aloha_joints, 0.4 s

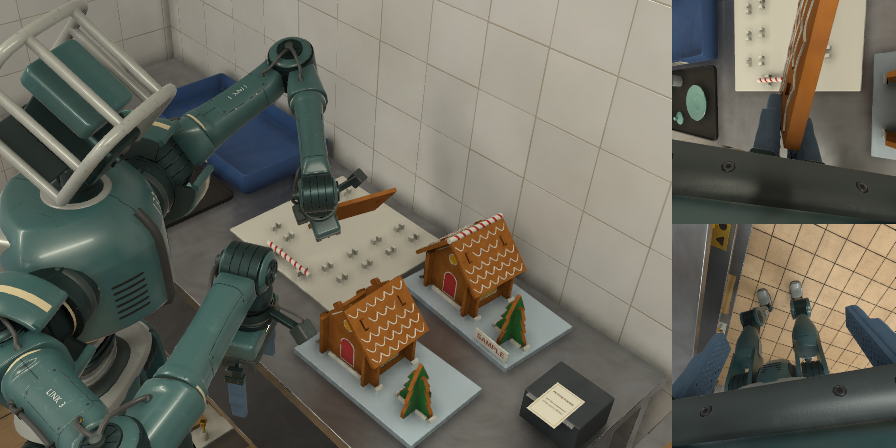R joints 105 38 -83 123 -72 97 -93, 335 -108 1170, 0 0 -100, 0 -100 0, 110. L joints 124 55 -127 131 -85 112 104, 304 346 1120, -17 64 -75, 53 -58 -61, 8. Torso joints 495. Base. Camera 634 -852 2061, -19 77 -61, 97 26 2
[2.171, 0.951, -2.224, 2.287, -1.487, 1.963, 1.822, 0.07, 1.825, 0.661, -1.454, 2.139, -1.253, 1.687, -1.632, 1.00, 0.495, 0.000, 0.000, 0.000]

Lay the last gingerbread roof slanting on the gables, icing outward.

[1.875, 0.587, -2.195, 2.004, -1.269, 1.850, 2.159, 0.05, 1.824, 0.661, -1.454, 2.140, -1.254, 1.686, -1.631, 1.00, 0.495, 0.000, 0.000, 0.000]
